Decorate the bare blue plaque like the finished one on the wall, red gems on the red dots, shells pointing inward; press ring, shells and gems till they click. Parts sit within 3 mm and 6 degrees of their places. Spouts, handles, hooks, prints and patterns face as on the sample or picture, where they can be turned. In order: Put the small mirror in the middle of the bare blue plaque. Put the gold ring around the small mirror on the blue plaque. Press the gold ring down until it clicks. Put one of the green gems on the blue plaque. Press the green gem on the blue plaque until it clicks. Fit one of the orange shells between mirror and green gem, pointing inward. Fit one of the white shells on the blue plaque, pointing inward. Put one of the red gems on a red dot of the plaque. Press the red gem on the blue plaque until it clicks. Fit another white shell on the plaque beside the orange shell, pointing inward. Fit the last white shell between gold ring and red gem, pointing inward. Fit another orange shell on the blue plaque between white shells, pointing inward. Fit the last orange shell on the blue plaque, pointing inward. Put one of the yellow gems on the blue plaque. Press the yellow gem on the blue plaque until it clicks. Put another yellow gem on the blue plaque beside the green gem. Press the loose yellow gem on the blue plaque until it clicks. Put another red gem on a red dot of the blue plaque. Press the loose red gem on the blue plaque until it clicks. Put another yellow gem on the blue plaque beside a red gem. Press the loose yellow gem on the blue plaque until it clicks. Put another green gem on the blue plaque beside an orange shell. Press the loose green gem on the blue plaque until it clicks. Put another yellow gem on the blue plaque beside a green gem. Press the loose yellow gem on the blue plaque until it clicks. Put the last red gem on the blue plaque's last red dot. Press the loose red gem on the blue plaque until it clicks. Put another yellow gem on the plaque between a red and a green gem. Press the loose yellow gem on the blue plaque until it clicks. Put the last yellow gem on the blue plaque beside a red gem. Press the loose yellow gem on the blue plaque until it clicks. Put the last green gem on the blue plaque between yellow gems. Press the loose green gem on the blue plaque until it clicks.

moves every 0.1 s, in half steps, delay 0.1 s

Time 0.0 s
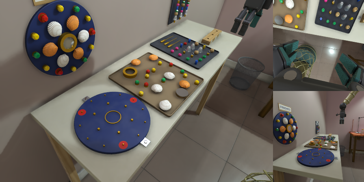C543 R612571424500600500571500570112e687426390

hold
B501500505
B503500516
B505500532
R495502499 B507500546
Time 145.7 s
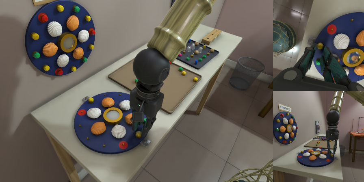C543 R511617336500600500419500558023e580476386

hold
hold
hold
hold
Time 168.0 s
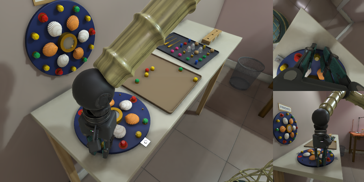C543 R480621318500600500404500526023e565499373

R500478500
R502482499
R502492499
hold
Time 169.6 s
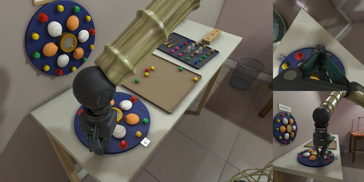C543 R480619318499600502404499527000e565498372

R500498500e505500520
R500492500e505496516
Re501498506
hold
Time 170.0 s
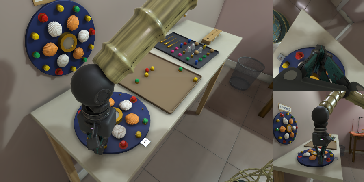C543 R480618319500600500404500527000e566497373

hold
R509484511500502500500
R520470526500504500500
R538468549500506500500
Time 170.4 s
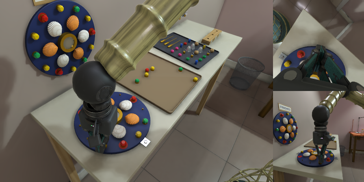C543 R481616320500600500404500528000e567496374

R554478573500508500533e536452562
R561486587500508500500e543454572
R564488590499506498500e544458571
R566490589499506498500e547460568
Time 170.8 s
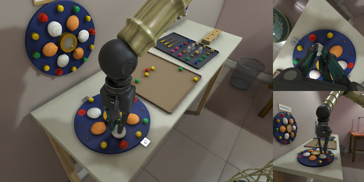C543 R493611336499600500406499533027e574485386

R566494589502508499500e547462565
R564496590502508499500
R564496590501508497500
R566498589501508497500
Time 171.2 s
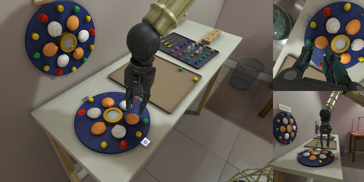C543 R508610355499600500408499538033e585476401

R565498587500508500500e555476563
R563498588500508500500e558480563
R564500590501506497500e558482559
R564502590501506497500e558484556
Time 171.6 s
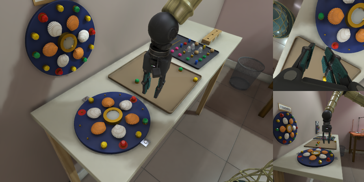C543 R522610375499600499410499544033e598471414

R565504587502508499500e560486555
R565502587502508499500
R563504588502508499500
R563506588500508500500
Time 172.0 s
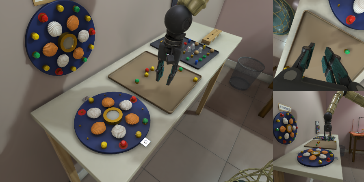C543 R537610394500600500413500549033e611468427

R565508587500506500500e565498552
R563510588502508499500e565502552
R562514586501508497500
R553516571501508497500
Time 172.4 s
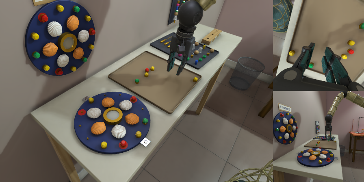C543 R551613414499600500416500554033e626467438

R541516555502506499500
R525516534502506499500
R513514518
R504510507502502499500
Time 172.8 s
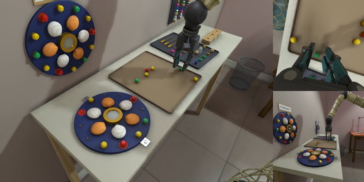C543 R559616424500600499418500557033e635468445

R501502502
hold
hold
R499518498500500500491
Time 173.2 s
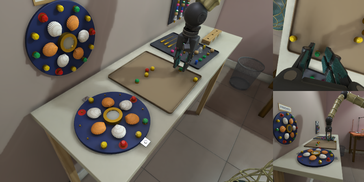C543 R559617425500600500418500558033e634468444

R499534498e478520502
R500528500e486516504
R500510500
hold
